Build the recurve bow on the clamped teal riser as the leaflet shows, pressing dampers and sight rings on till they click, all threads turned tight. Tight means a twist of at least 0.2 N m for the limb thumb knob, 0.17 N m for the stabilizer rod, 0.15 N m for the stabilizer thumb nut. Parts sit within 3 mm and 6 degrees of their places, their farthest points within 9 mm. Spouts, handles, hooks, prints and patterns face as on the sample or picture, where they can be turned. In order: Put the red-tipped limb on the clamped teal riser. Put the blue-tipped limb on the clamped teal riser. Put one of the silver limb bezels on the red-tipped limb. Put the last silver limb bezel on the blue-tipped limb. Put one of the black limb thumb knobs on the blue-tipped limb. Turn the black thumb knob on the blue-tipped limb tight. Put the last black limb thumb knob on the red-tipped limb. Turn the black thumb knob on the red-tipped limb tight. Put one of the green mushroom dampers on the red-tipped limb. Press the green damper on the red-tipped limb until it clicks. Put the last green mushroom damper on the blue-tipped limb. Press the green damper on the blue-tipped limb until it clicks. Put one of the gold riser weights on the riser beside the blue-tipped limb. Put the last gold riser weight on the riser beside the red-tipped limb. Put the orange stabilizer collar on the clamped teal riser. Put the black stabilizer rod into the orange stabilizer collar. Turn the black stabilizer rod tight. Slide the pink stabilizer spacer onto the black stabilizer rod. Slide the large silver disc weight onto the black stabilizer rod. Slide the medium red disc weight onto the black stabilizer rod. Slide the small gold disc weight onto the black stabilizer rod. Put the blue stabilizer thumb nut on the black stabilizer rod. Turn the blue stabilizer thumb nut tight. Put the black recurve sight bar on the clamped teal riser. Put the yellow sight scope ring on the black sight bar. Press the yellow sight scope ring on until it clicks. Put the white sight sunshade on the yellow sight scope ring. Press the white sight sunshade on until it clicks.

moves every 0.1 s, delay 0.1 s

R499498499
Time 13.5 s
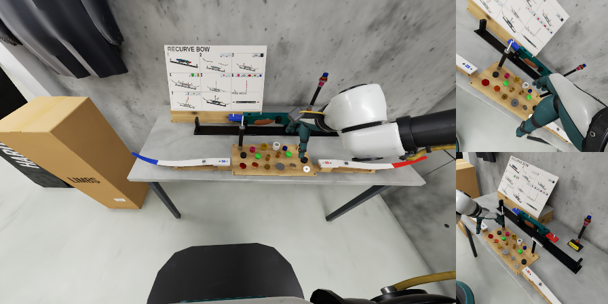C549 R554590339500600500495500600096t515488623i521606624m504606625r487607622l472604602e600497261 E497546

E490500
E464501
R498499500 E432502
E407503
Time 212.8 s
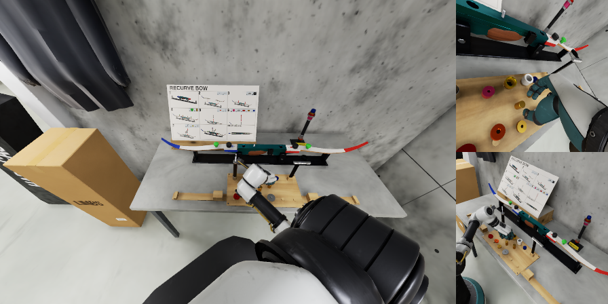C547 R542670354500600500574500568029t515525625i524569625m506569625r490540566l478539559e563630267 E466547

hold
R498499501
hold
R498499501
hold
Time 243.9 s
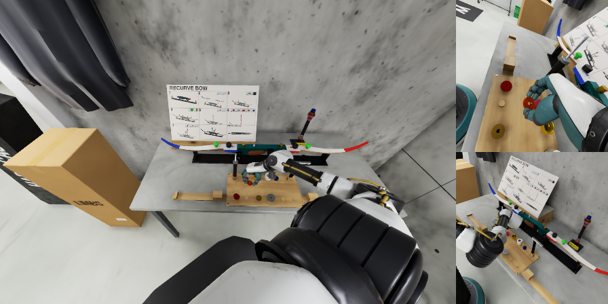C547 R528671360489598483410497543025t515526624i524566625m506567625r490542556l478542551e594598293 E466547

R507469544505504496500
R507469545506504496500
R506469544506504496500
R506471544506505496500
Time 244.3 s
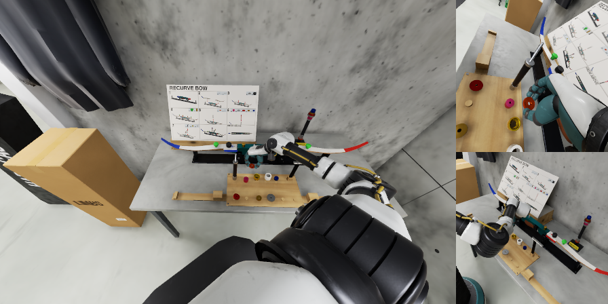C547 R531658378493599491412498548025t515526624i524566625m506567625r490542556l478542551e591595301 E466547

R506473546506505496500
R507476548506504496500
R507481547506504496500
R506490542506504496500
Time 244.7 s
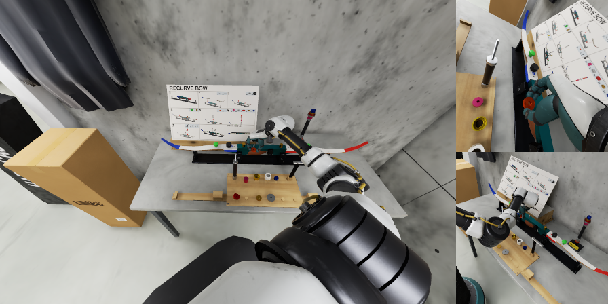C547 R535648398498600499415499553025t515526624i524566625m506567625r490542556l478542551e581598309 E466547

R505498535505503497500
R503505521504502498500
R501507508
R500505501i500495499m500495498r500501500
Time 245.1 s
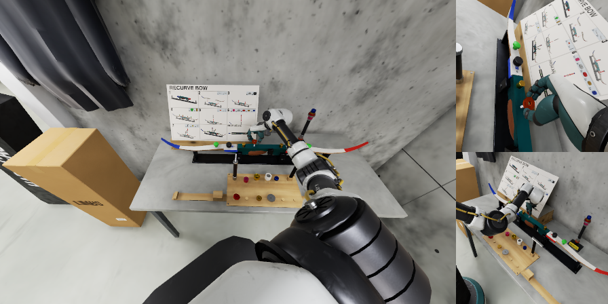C547 R537649411502600505418499557025t515526624i524566625m506567625r490542556l478542551e568601317 E466547

hold
hold
hold
hold
R500498498t500509498m500496498
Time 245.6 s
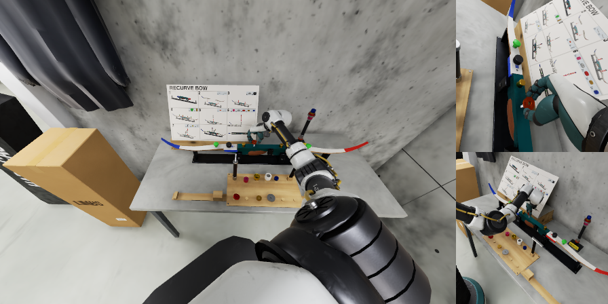C547 R537650411502600506418498557025t515526624i524566625m506567625r490543556l478542551e567602317 E466547

R501497497t500507499i499496500m500497499
hold
hold
Rt501508498
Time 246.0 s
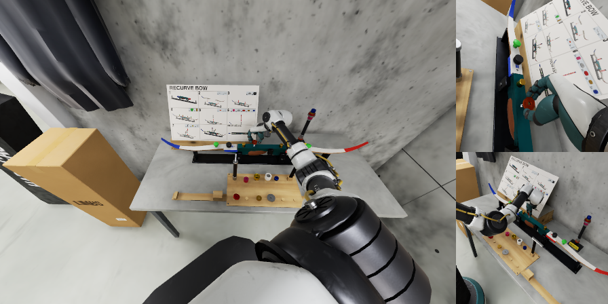C547 R537649411502600506418498557026t514525624i524566626m506567625r490543556l478542551e568601317 E466547

hold
hold
R500501500496500501500
R500504500493500502500
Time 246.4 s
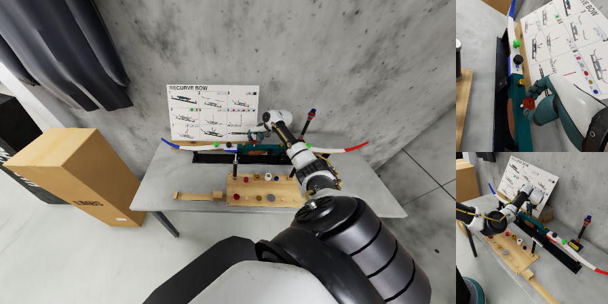C547 R538650411502600504418499557026t515526624i524566626m506567625r490543556l478542551e567601318 E466547

R499506499494500502500
R498506498
R499505498
R500504499
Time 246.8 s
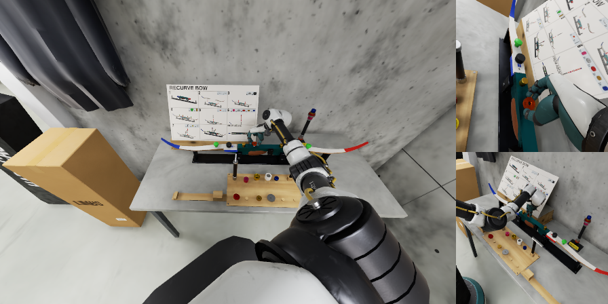C547 R537653411500600498418501557026t515525624i524565626m506567625r490543556l478542551e563601320 E466547

Rt502509498i499496498
Rt502510498i499495498m500496499
hold
Rt501511498
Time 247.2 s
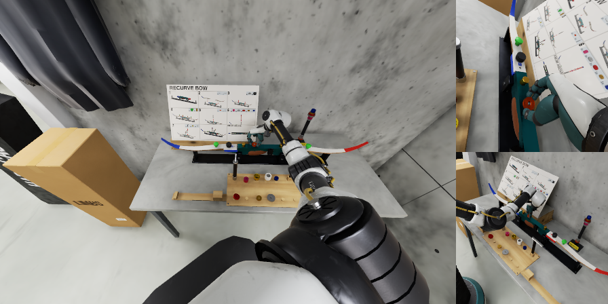C547 R537654411500600498418501557026t516525624i524565625m506566625r490543556l478542551e562601320 E466547

R499498498
hold
hold
Rt500512497m499496498
hold
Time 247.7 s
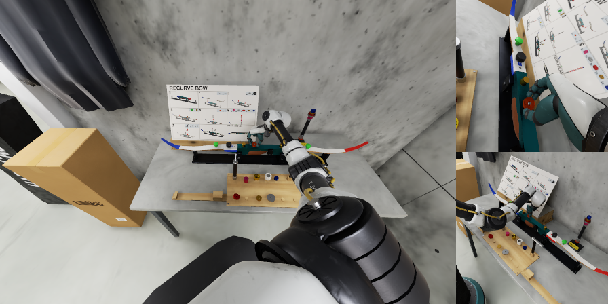C547 R537654411500600498418501557026t516525624i524565625m506566625r490543556l478542551e562601320 E466547

hold
Rm500496499
hold
hold
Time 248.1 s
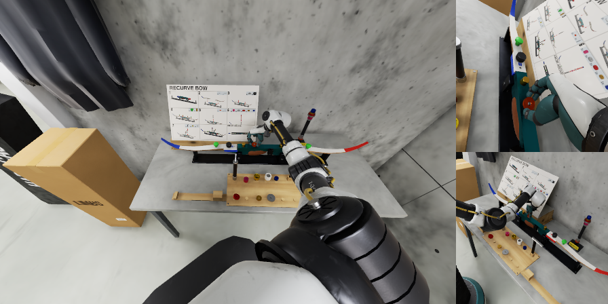C547 R537654411500600498418501557025t515526624i524565625m506566625r490543556l478542551e562601320 E466547

R499500499t502519495i499491498m500493498l500500501
R498501499t503527491i498487496m500488496
R498502499t503528490m500488495
R500503498t501514495m500493497
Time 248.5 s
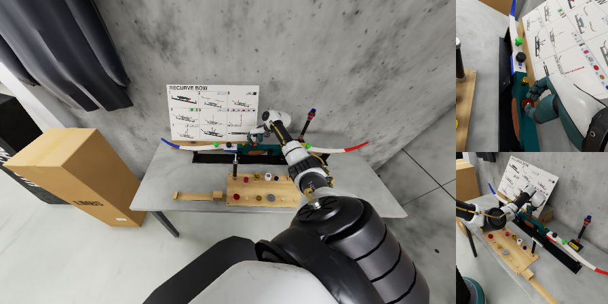C547 R537654411500600499418501557011t516536622i524561625m506562624r490543556l478542551e562601320 E466547

Rt500504499i500498500m500499500
Rt500498500i500502500m500502500
Rt500496500i500504500m500504500
Rt500494500i500505500m500506500
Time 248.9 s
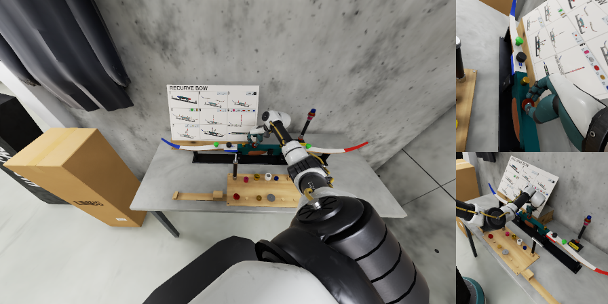C547 R537655411500600499418500557013t516535622i524562625m506563624r490543556l478542552e562601321 E466547

Rt499489502i500509500m500508501r500499502l501498502
Rt499486502r500498506l500499502
Rt498485503r500499505l501498505
R500498498t499494501l500500504
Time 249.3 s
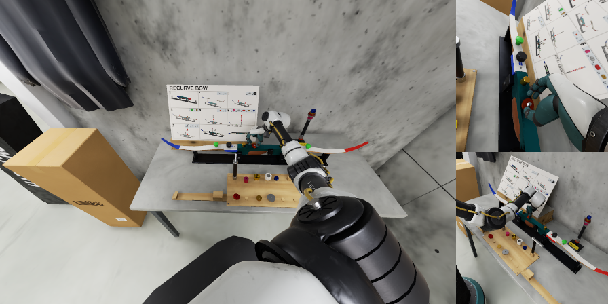C547 R537655411500600498418501557031t515525623i524571625m506572625r490541559l478540553e562601320 E466547

R500492498t500500501r500500502l500500502
R499486497t500504500i500501501m500501501r500499504l501499503
R494478491t501508499i500499500m500499500r500499503l501499502
R487472482t500501499i500499500m501500500r500500502
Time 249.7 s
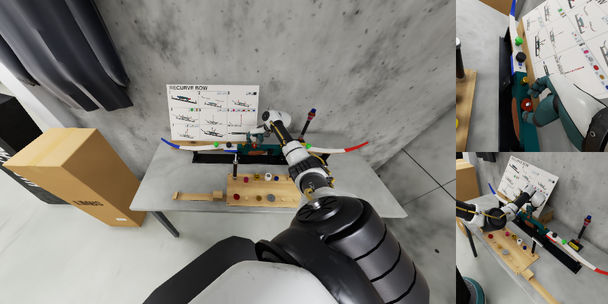C547 R537654411500600498418501557038t515520625i524573625m506573625r490541564l478540557e563601320 E466547

R478472470t500499500r500500501l500500501
R470475460500500500500
R467477455
R466476454500500500500
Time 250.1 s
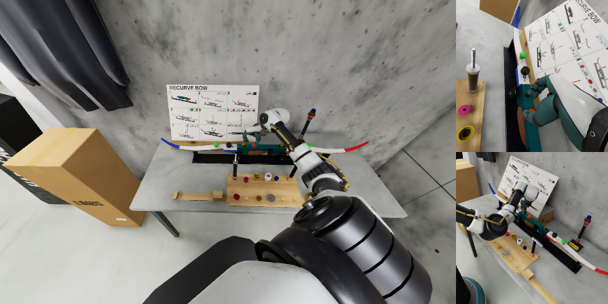C547 R529644400500600499418501557036t515522624i524572625m507573625r490540566l479539559e574601313 E466547

R466475456
R467475457
R471477463500500500500
R476479470
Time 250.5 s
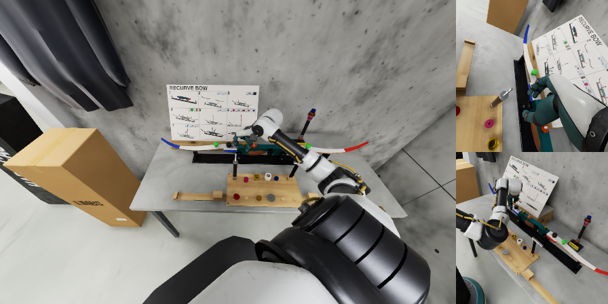C547 R516634382501600499418501557036t515521624i524572625m507573625r490540566l479539559e583599307 E466547

R484489480
R491500489
R496504495
hold
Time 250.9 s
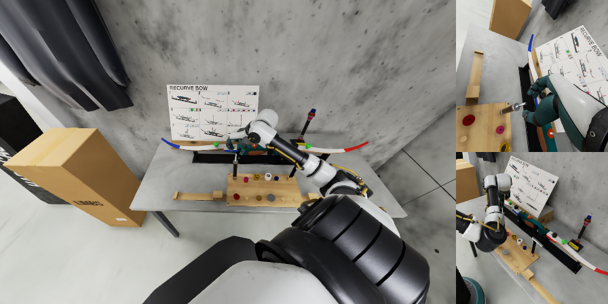C547 R509630373501600500418501557036t515521624i524572625m507573625r490540566l479539559e583601305 E466547

hold
hold
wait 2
R498499501
hold
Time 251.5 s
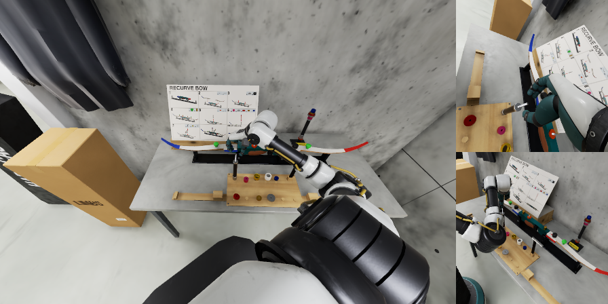C547 R509630373501600499418501557036t515521624i524572625m507573625r490540566l479539559e583602305 E466547

hold
hold
R499504499
R499511499501499500500
R499521499
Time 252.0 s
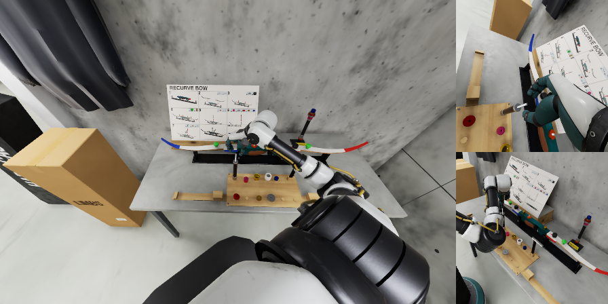C547 R508631373500600499418501557036t515521624i524572625m507573625r490540566l479539559e582603305 E466547

R499529500
R499531500
R499528499
R499521499
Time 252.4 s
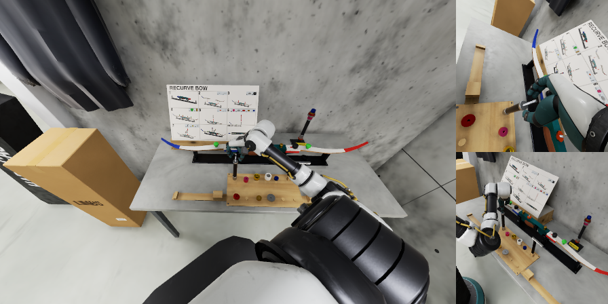C547 R508642374500600500417500556036t515521624i524572625m507573625r490540566l479539559e577610300 E466547

R499514499
R499506499
hold
hold
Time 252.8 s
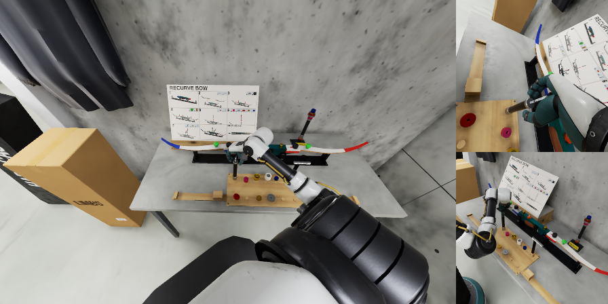C547 R508649373500600500417500556036t515521624i524572625m507573625r490540566l479539559e575614297 E466547

Rt500506500i500495500m499495500
Rt500511500i500489500m499489500
Rt500502500i500499500m500499500
Rt501510498i499496499m500496499r500500499l500500499
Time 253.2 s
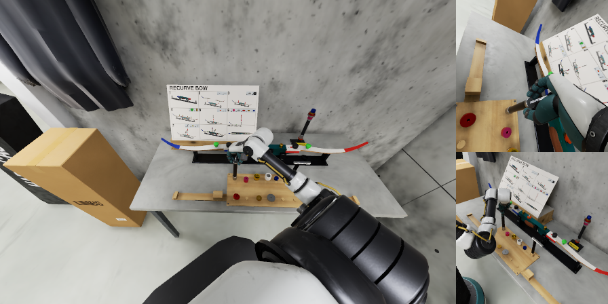C547 R508649373500600500417500556022t515528624i524565625m506565625r490540566l479539559e575614297 E466547

Rt502519494i499492498m500492497r500500497l501500497
Rt503525491i498487497m499487496
Rt502522492r500500497l501501497
R499493499i498488496m500489496r500500497
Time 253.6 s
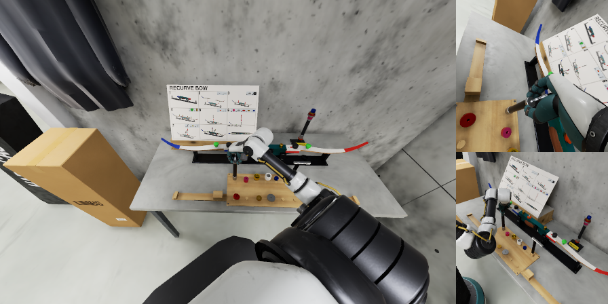C547 R508649373500600500417500556017t516533623i523564625m506564625r490540563l479539557e575614297 E466547

R499487500r500500497l500500498
R500478501r500500497l500500498
R502471503l500500498
R508467510r500501497l500501498
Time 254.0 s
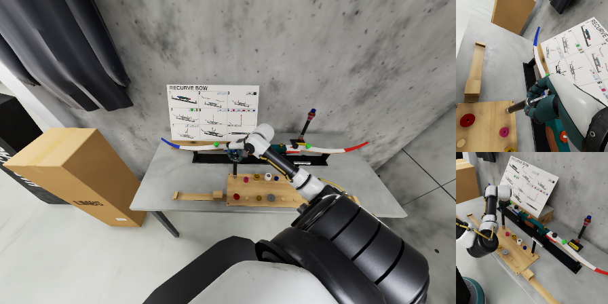C547 R509643374500600500417500556017t516532624i523564625m506564625r490540559l479540554e577611299 E466547

R514467518
R518469525
R521471528r499501499l500501499
R522472530
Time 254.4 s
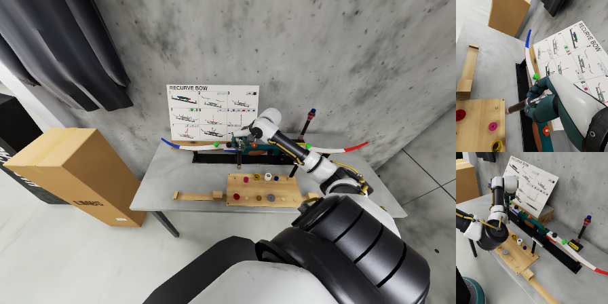C547 R515631382501600500417500556017t516532624i523564625m506564625r490541557l479541552e583599307 E466547

R522473530
R522474529t501522492r500501499l500501499
R523475530
R524477531
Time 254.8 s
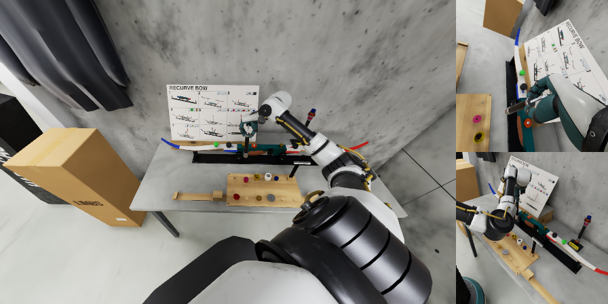C547 R525620394500600500417500556017t515532624i523564625m506564625r490542556l478542551e584590313 E466547

R524479531
R523482528
R520485525
R514494517
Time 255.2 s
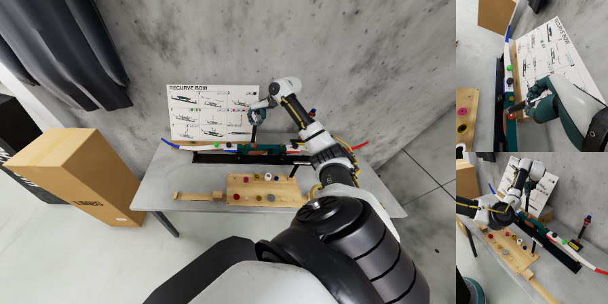C547 R535613407500600500417500556017t515532624i523564625m506564625r490542556l478542551e576588321 E466547

R506502508
R502503501
hold
hold
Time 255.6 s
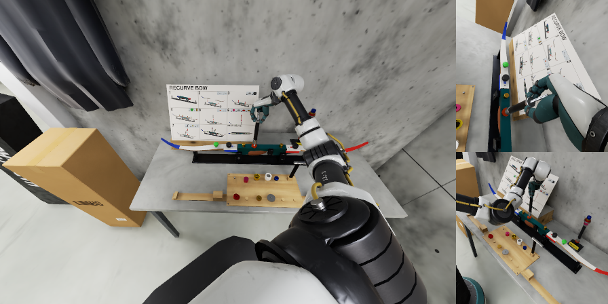C547 R537613411500600500417500556017t515532624i523564625m506564625r490542556l478542551e571588324 E466547

hold
hold
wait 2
R500497498
R500497497
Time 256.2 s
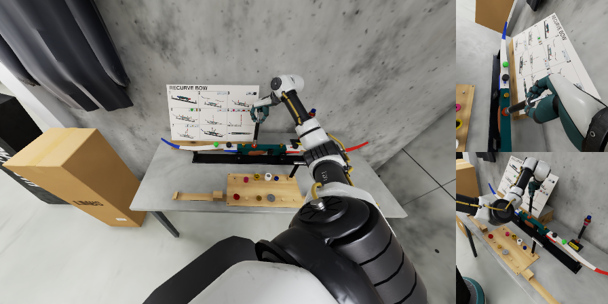C547 R537613411501600500417500556017t515532624i523564625m506564625r490542556l478542551e572588324 E466547

hold
hold
hold
R500499498500500501500
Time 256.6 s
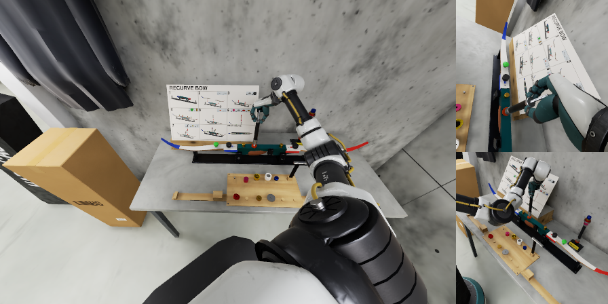C547 R538613411501600500417500556017t515532624i523564625m506564625r490542556l478542551e572588324 E466547

R500500498501500501500
R500500497502500501500
R500500496
R500500497
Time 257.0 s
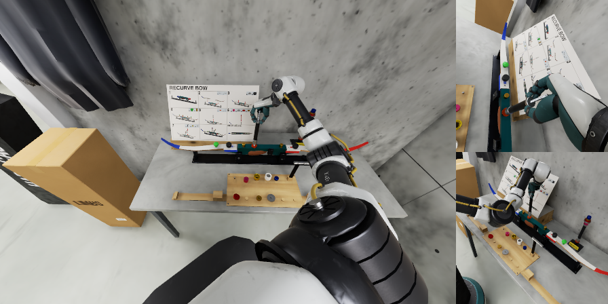C547 R538614410499600502417498556017t515532624i523564625m506564625r490542556l478542551e574588323 E466547

R500502498
R499503499
R499503499
R499502498
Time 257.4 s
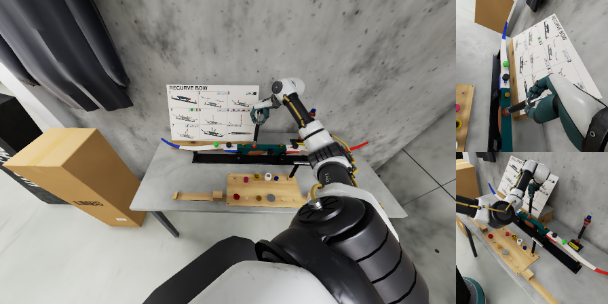C547 R538616410499600502417498556017t515532624i523564625m506564625r490542556l478542551e575588322 E466547

R500502498
hold
hold
hold
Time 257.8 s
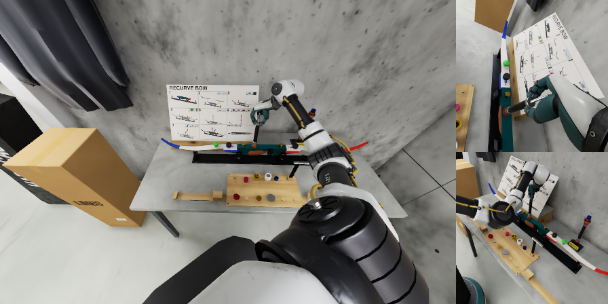C547 R538617410499600502417498556017t515532624i523564625m506564625r490542556l478542551e575588322 E466547

R498498498500510500500
R498498498500520500500t501520493i499490497r500501500
R498498498500532500500m500490496
R498498498500540500500t503519493i499491497
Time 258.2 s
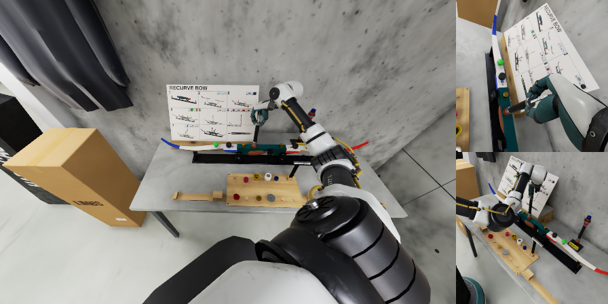C547 R538617410500600502429499571017t514532624i524563625m506564625r490543556l478542551e577589320 E466547

R498498498501544500500
R498498499501544500500t503519494m499490496
R498498499500539500500
R498498499500530500500t503515495i499493498m499492497
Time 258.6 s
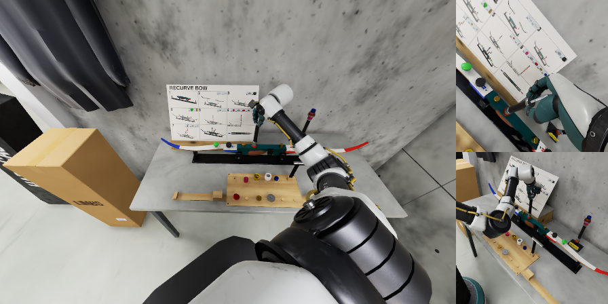C547 R537617410500600502488498599017t514532624i524563625m506565625r490543556l478542551e572599316 E466547

R498498499500517499500t501506498i499497499m500497499
Rt500499500i500501500m501501500
Rt500497500i500503500m501503500
Rt500497500i500504500m501504500
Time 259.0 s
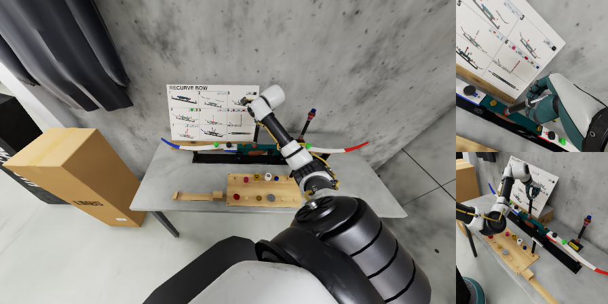C547 R537617410501600502503498600020t513530624i524564625m506566625r490543556l478542551e566602317 E466547

hold
Rt501497500i500501500m500501500r500499501l500499501
Ri500501500r500500503l501497503
R501498499t501498500r500499504l501497504
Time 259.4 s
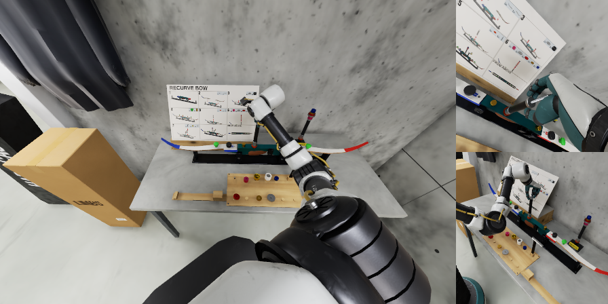C547 R537617410501600502502498600027t514527624i524568625m507569625r490543557l478541552e566603317 E466547

R508498503499500501500r500499503l501499505
R514498508498500501500r500497504l500500503
R503498510r500498504l501499503
R485498507r500498503l500500502
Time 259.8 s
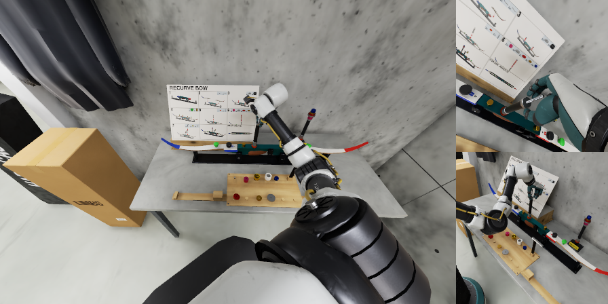C547 R541617413500600500502500600029t514525624i524568625m507569625r490540562l478539557e567601318 E466547

R476499497t501501500r500500502
R477499488t506504500r500500502l500500501
R491499484500499500500t506506500
R507499483t502502500r500501501l501500501
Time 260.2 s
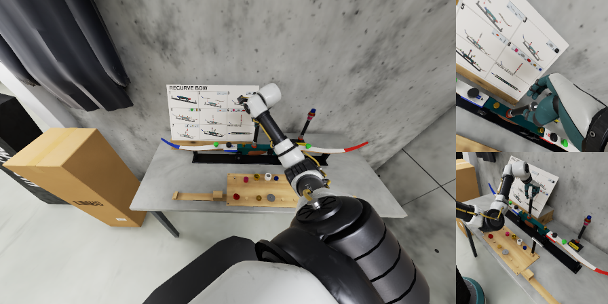C547 R534617411500600500502500600030t515524624i524568625m507569625r490540565l478539559e560604319 E466547

R519498489t499500500
R525498498500500500500t499499500
R519499508500499500500m498493498
R508499514m499496499
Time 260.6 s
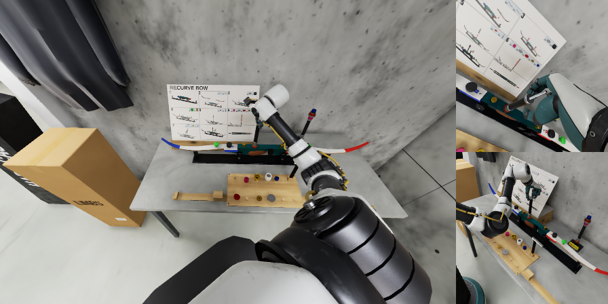C547 R541617409500600500501500600031t515525624i525572625m507570625r490540566l479539559e572600316 E466547

R491498514i499498500m500499500
R478498509
R475498498500499500500
R478498488t505504500
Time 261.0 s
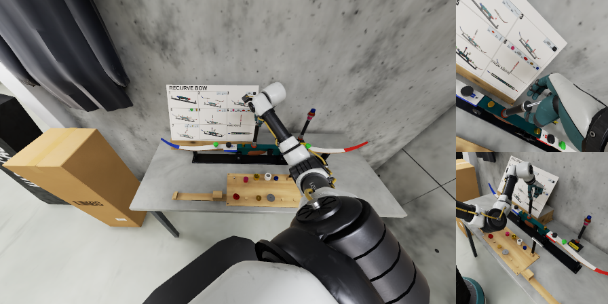C547 R537617413500600500500500600034t510519624i524569625m506568625r490540566l479539559e563601320 E466547

R494499483t505506500
R509499483t501502500
R519498489500499500500
R524498498
